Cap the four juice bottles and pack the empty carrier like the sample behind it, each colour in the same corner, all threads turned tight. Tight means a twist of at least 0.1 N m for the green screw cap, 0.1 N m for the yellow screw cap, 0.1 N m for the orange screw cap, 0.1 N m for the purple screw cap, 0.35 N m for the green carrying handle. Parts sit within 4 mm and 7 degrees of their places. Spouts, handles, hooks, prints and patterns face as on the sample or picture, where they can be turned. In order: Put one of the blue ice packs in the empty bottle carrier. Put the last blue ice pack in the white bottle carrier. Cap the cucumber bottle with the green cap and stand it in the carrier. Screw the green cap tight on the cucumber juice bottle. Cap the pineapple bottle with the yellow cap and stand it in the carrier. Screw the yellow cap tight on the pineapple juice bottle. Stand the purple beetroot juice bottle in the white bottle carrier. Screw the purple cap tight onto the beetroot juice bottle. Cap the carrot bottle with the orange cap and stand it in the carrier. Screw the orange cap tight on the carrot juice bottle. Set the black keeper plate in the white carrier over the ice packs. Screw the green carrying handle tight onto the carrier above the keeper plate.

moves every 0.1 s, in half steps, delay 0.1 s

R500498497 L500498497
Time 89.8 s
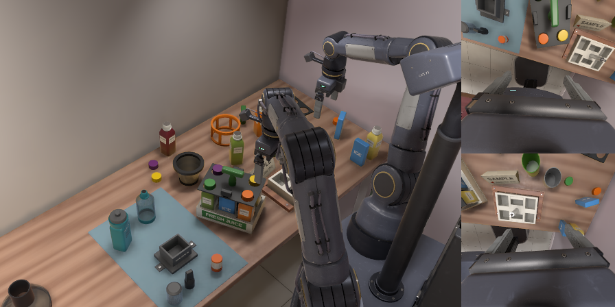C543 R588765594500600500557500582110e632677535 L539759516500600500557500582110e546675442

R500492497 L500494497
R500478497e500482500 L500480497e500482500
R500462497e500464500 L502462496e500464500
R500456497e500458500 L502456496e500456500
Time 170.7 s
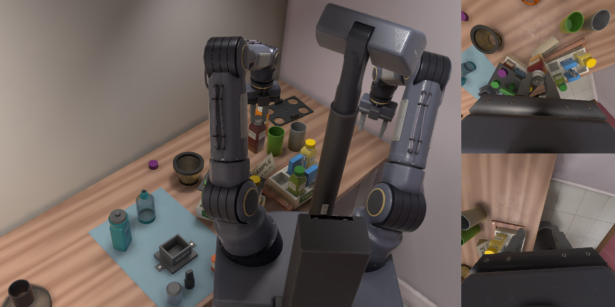C543 R629787590500600500588500452058e629683526 L537767576499600500598501519026e508669515

L586522463
L560528472
L530524486
L511516494
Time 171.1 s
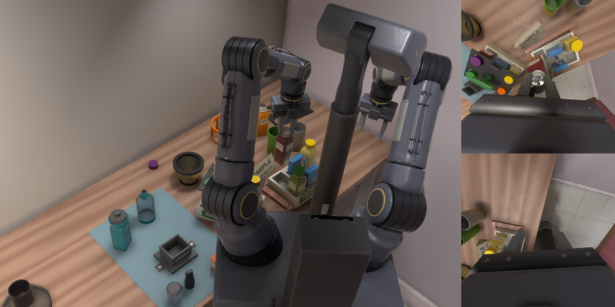C543 R629787590500600500588500452058e629683526 L556772568499600500599501517026e518670516

L502508499
L499502498
hold
hold
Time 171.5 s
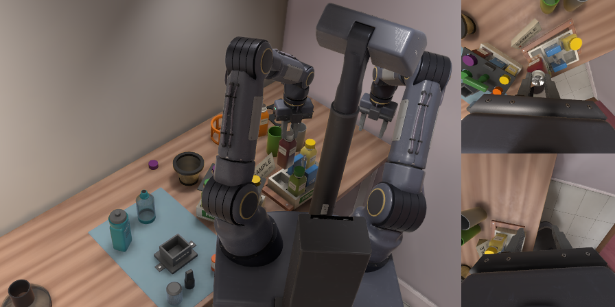C543 R629787590500600500588500452058e629683526 L558775568499600500599501517026e519671517

hold
hold
hold
L496498498
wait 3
L499510498500502500500
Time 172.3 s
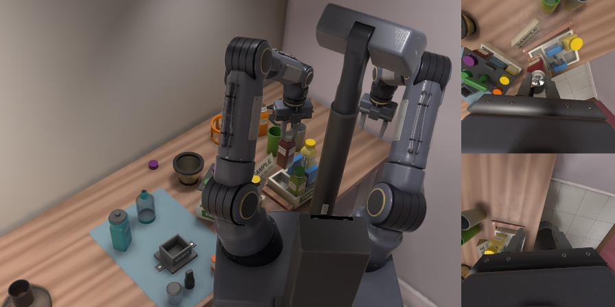C543 R629787590500600500588500452058e629683526 L558775568499600500599501517026e519671517

L497524500500504500500
L496538501502506499500
L496546501502506499500
L496548501500504500500
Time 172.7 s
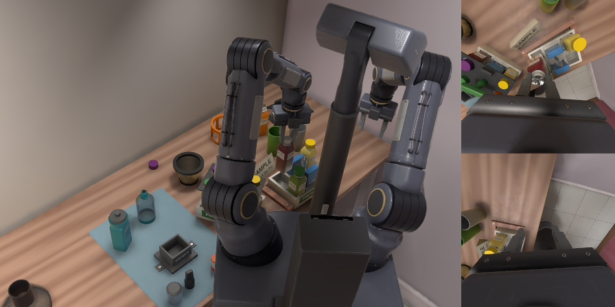C543 R629787590500600500588500452058e629683526 L557781568500600500599500514026e520673519

L497544500
L497534497
L497526497
L499522498
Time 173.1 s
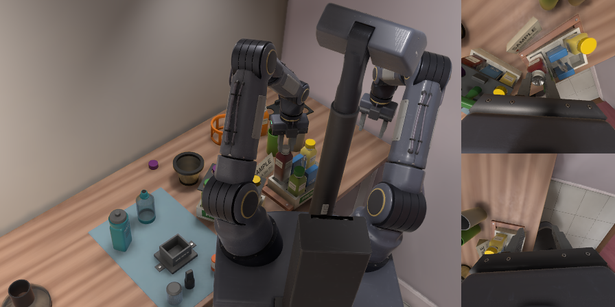C543 R629787590500600500588500452058e629683526 L557790569500600500599500513026e522676524

L499522498
L499526498
L499530498
L499530498
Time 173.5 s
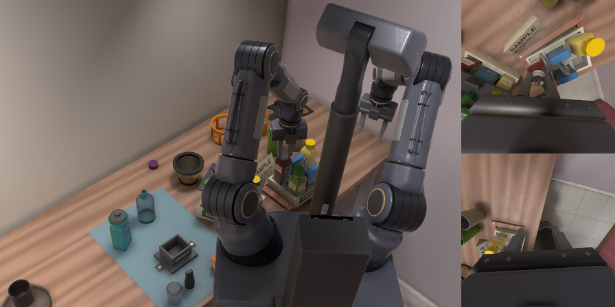C543 R629787590500600500588500452058e629683526 L557796569500600500599500513026e524679526

L499526498
L499518498
L499510498
L499506496
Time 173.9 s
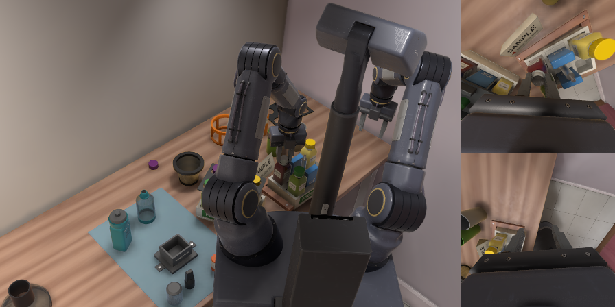C543 R629787590500600500588500452058e629683526 L557802569500600500599500513026e526682529

hold
L499498498
L499498498
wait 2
L499498498500502500532
hold
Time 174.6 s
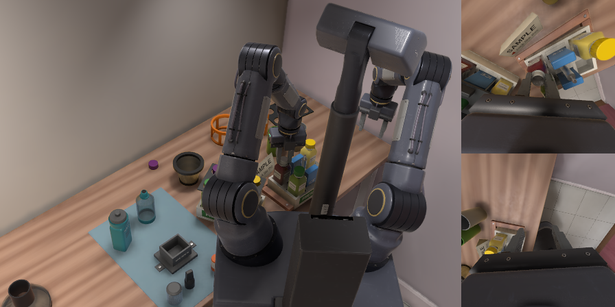C543 R629787590500600500588500452058e629683526 L557802569500600500599500513026e527682530

hold
hold
L499496498
L499494498
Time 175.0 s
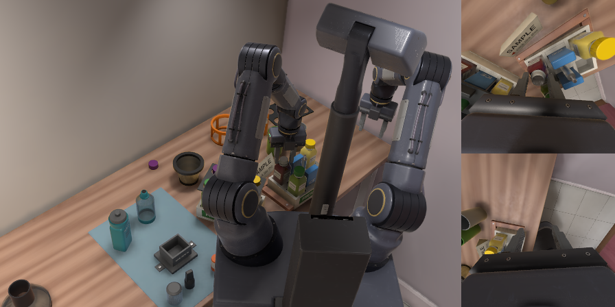C543 R629787590500600500588500452058e629683526 L557802569500600500599500512046e527683530

L492488499
L478484502499498498500
L449482508499494498500
L419480515500490500500
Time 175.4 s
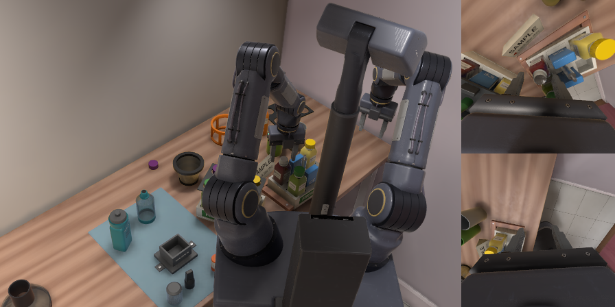C543 R629787590500600500588500452058e629683526 L555800569500600500599500512058e524681529

L390486520500484500500
L368494522501478502500
L368496525501474502500
L365498525500472500500
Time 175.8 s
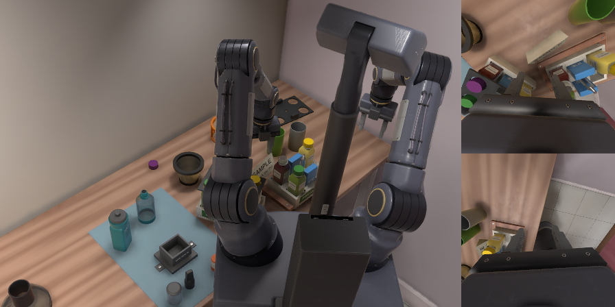C543 R629787590500600500588500452058e629683526 L533797574501600500597499524058e511679528

L370500524500472500500
L368500525501472502500
L369498527500472503500
L367498526498470501500
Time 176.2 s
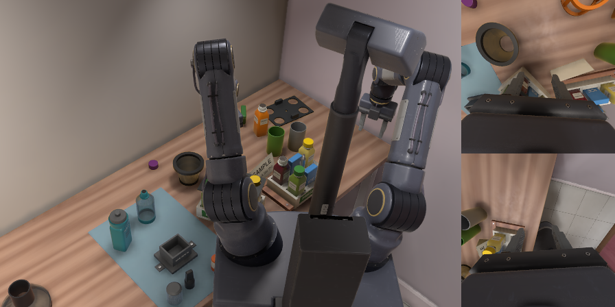C543 R629787590500600500588500452058e629683526 L504797580501600500590499544058e497680528

L371500525500470500500
L365500525501470502500
L373506524501472502500
L374520523500472500500
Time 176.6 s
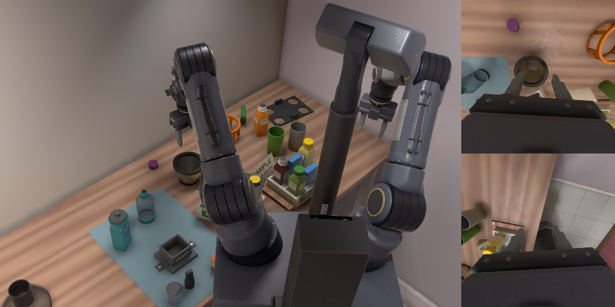C543 R629787590500600500588500452058e629683526 L475797586500600499578500563058e486685530

L388550522500474500500
L406576518501476502500
L442586511501482502500
L470584504501486502500
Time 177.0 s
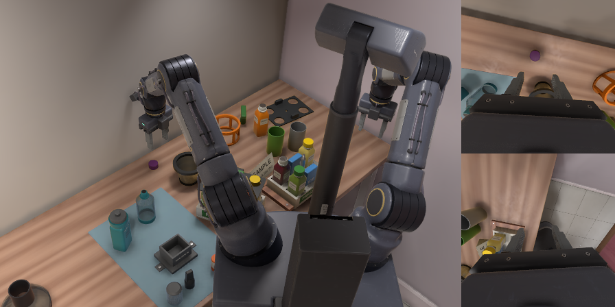C543 R629787590500600500588500452058e629683526 L450808591500600499563500577058e476699536

L491560502501492502500
L498534501
L502514499
L503506497
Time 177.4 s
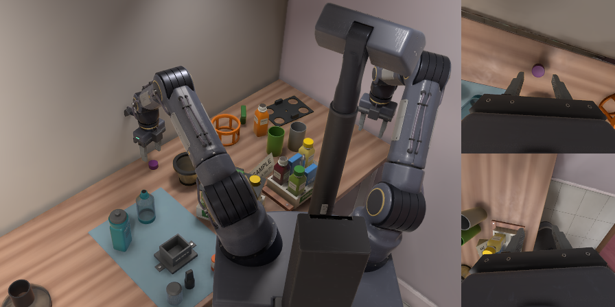C543 R629787590500600500588500452058e629683525 L446821592500600499558501582058e473710541

hold
hold
hold
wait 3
L503498497
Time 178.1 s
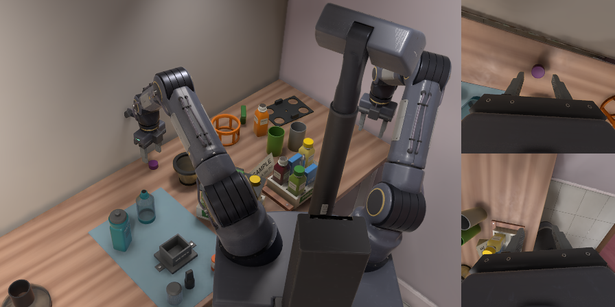C543 R629787590500600500588500452058e629683526 L446823592500600499558501581058e473710541

hold
hold
hold
L502510499
L503524497
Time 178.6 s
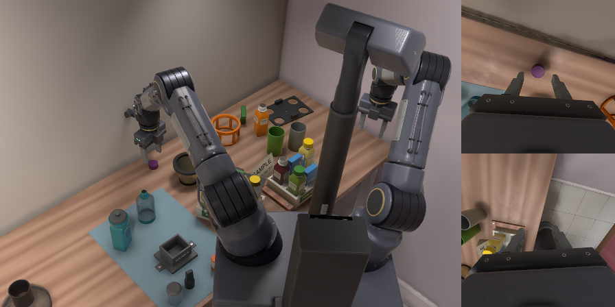C543 R629787590500600500588500452058e629683526 L446823592500600499558501581058e473710541

L505536496
L503536497
L500532497
L500524497
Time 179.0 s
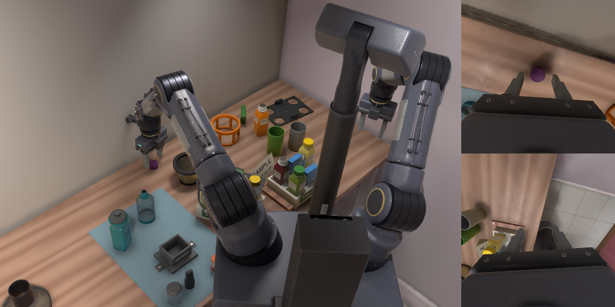C543 R629787590500600500588500452058e629683526 L447830592500600499558501581058e472715543

L500516497
L502508499
hold
hold
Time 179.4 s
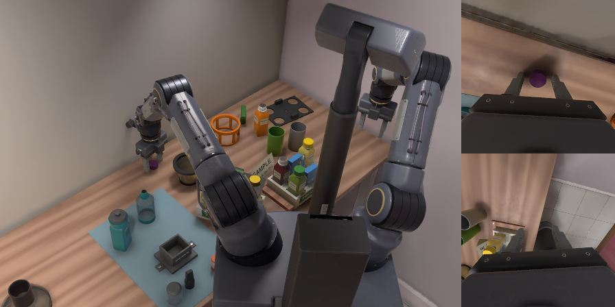C543 R629787590500600500588500452058e629683526 L447834592500600499558501581058e472718544

hold
L500498500502500499471
hold
L500498497
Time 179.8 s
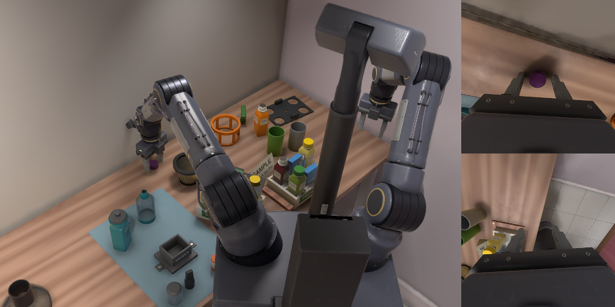C543 R629787590500600500588500452058e629683526 L447834592500600500558500581058e472718544

hold
hold
hold
L500490497
L502478499500500500495
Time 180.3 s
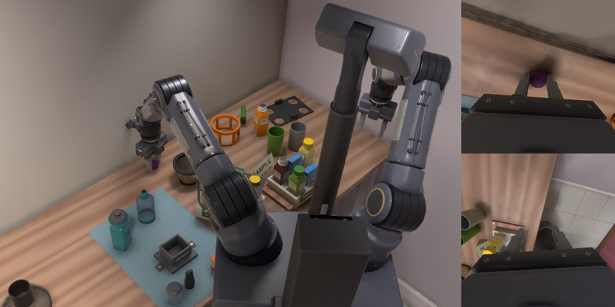C543 R629787590500600500588500452058e629683526 L447834592500600500558500581033e471718544

L502456499
L500430500500498500500
L506404498500492500500
L518384493500484500500
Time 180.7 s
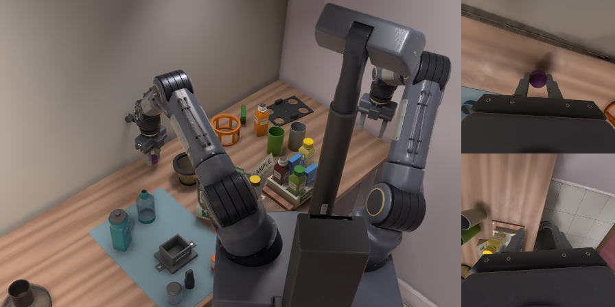C543 R629787590501600500588500452058e629683526 L447825592500600500558500582033e472712541

L541384490500478500500
L569396483497474500500
L593424478497472500500
L612452476500470500500
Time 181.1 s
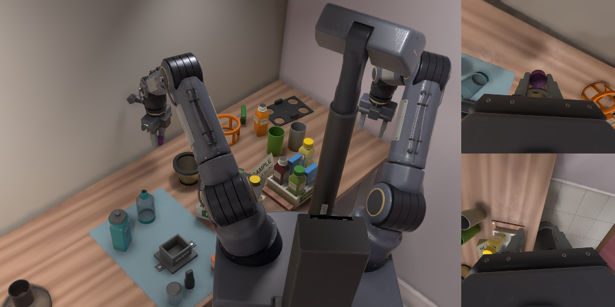C543 R629787590501600500588500452058e629683526 L455802590500600500544500590033e480693534

L622474472500470500500
L624486471500468500500
L627490471500466500500
L627492471499466498500
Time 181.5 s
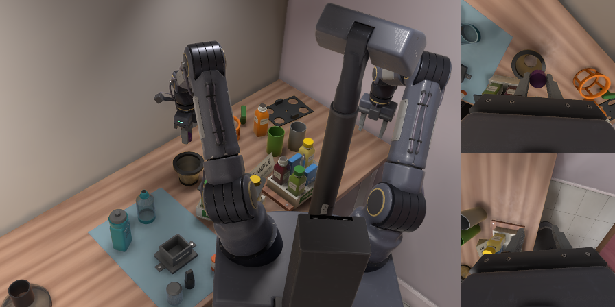C543 R629787590500600500588500452058e629683526 L481795584500600500522500597033e495682529

L625492473499468498500
L622492472500468500500
L624492471500468500500
L627492471500470500500e572490480
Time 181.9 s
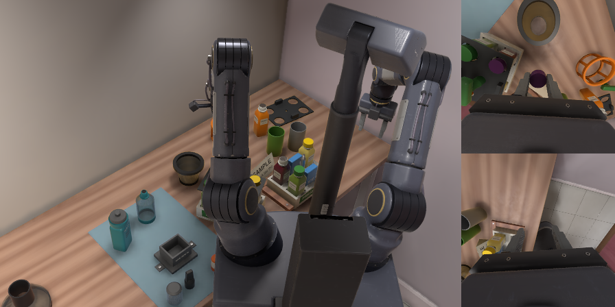C543 R629787590500600500588500452058e629683526 L508793578500600500497500600033e511676525

L625492473500470500500
L624492471499472498500
L612492473499476498500
L599492479502480499500
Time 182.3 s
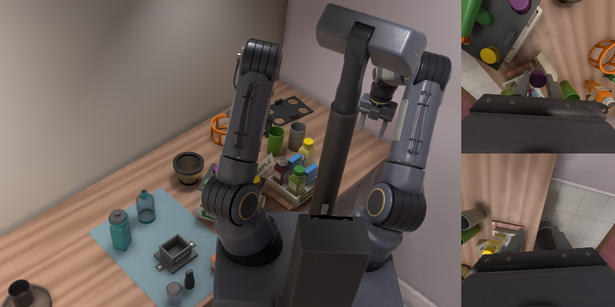C543 R629787590500600500588500452058e629683526 L536791572500600500475500597033e528675520

L573494482502488499500
L547496488499494498500
L522498495
L510500497
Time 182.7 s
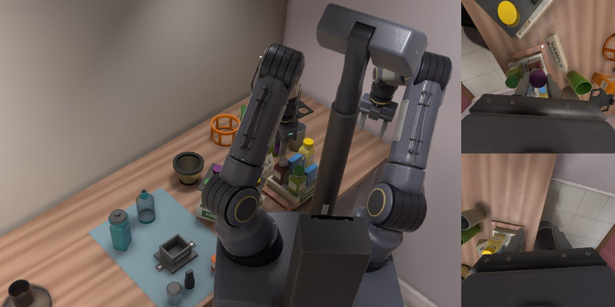C543 R629787590500600500588500452058e629683526 L553790569500600500465500594033e538675516

L505498496
hold
L499498498
hold
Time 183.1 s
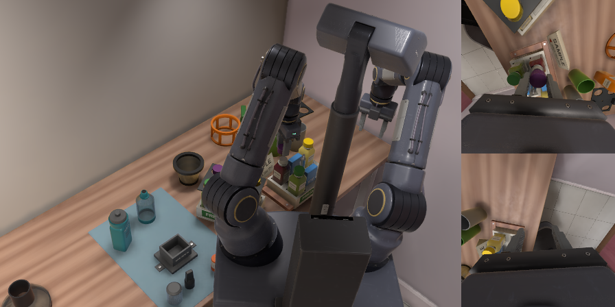C543 R629787590500600500588500452058e629683526 L555790568501600499465501594033e539676515

hold
hold
hold
L496500498
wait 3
L504512499
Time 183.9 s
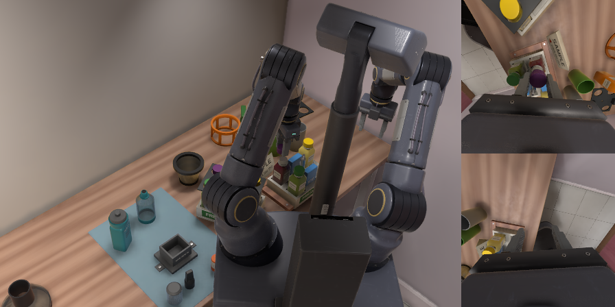C543 R629787590500600500588500452058e629683526 L554790568501600499465501594033e539676516

L509526498
L509532498
L504530499
L502526499
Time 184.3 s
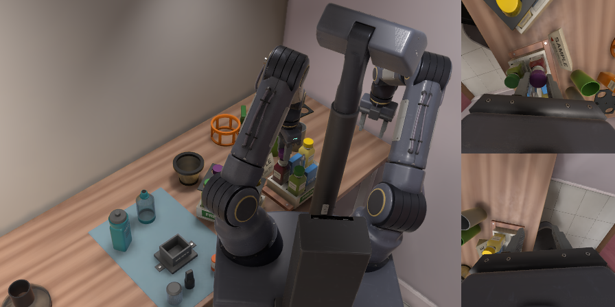C543 R629787590500600500588500452058e629683526 L556796568500600499465501594033e541678518

L499520498
L499518498
L499516498
L499512498
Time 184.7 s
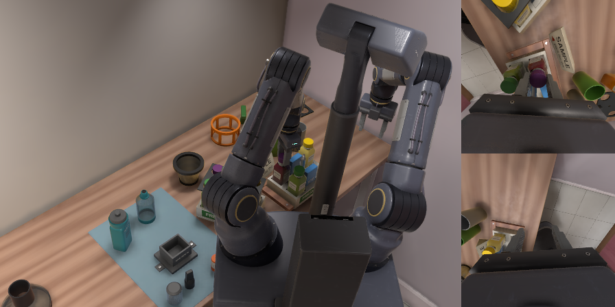C543 R629787590500600500588500452058e629683526 L556801569500600499465501594033e543681521

L499506498501504502500
L497508497501522502500
L496508498500546500500
L496508498500574500500
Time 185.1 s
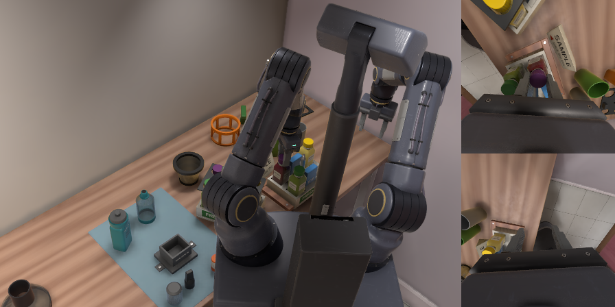C543 R629787590500600500588500452058e629683526 L556801569500600500476500597033e543682521

L497508500500596500500
L499508498500604500500
L497506497500608500500
L497506497500606500500
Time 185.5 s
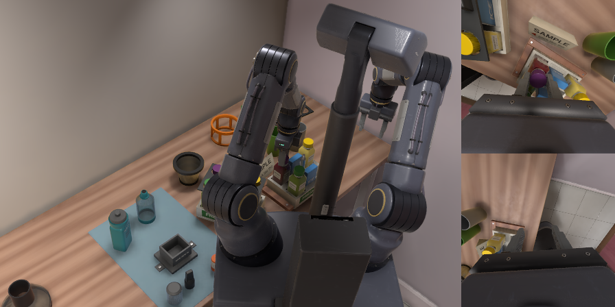C543 R629787590500600500588500452058e629683526 L556802569500600500545500589033e536681525

L497506500500608500500
L497506500500610500500
L497506497500606500500
L497506497500608500500
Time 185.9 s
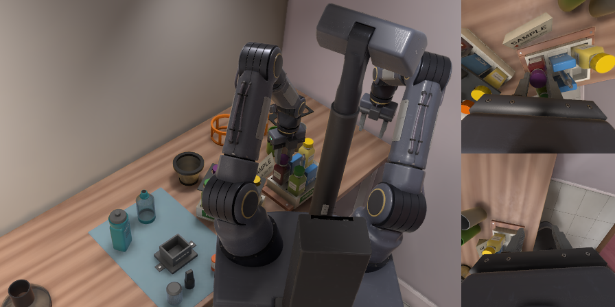C543 R629787590500600500588500452058e629683526 L556802569500600500596500529033e527682529

L497506500500606500500
L497506500500606500500e459518523
L499506498502608499500
L497506497502608499500
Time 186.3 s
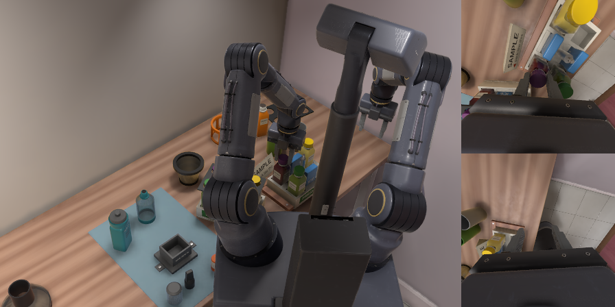C543 R629787590500600500588500452058e629683526 L556802569500600499587500451033e519684533

L499504498502606499500
R499498498 L497504500500610500500
L497504500500608500500
L499504498502608499500
